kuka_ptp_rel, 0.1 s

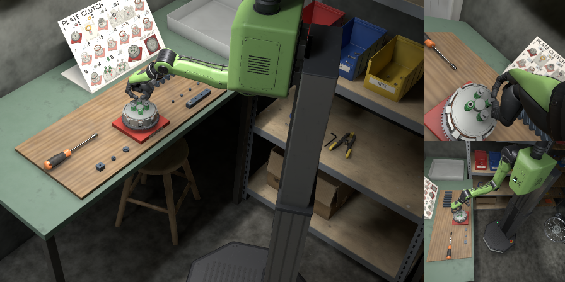R joints 0 12 100 -64 20, 489 -249 965, 0 0 -100, 96 -27 0, 0, tips 13 37 108, 23 55 109, 6 44 69, -10 41 62. Torso joints 931. Base. Camera -66 1304 2317, 13 -71 -69, -98 -21 4

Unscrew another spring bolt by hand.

SET_thumb({thumb_x -3.5, thumb_y -5.2, thumb_z 1.3})
SET_index({index_x 2.8, index_y 4.3, index_z 1.6})
